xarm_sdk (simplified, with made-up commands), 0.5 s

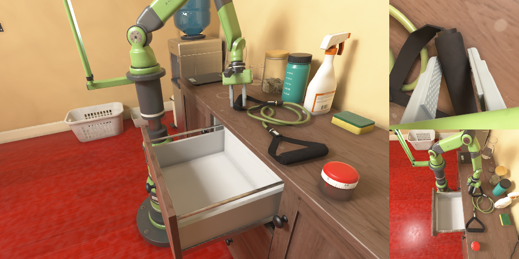R 257 309 236, 34 -11 -94, -63 -77 -14, 36. Camera 931 -105 578, -83 27 -49, 34 94 -6
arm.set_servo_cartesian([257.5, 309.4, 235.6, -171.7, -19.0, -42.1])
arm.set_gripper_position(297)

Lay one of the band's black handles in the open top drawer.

arm.set_servo_cartesian([257.6, 308.5, 239.2, -171.6, -18.9, -42.2])
arm.set_gripper_position(143)
